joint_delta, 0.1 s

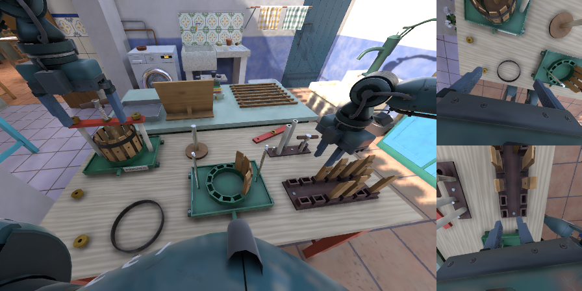R joints 118 54 -119 105 -76 81 -69, 447 -273 180, -1 -1 -100, -91 -41 1, 31. L joints 146 67 -124 110 -64 103 -125, 369 337 319, -2 1 -100, 26 -96 -1, 110. Torso joints 335. Base. Head 7 43. Camera 112 10 508, 73 9 -68, 12 -99 0

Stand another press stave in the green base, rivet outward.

R491509490419502506472500 L500500500500499500500500 B500500500
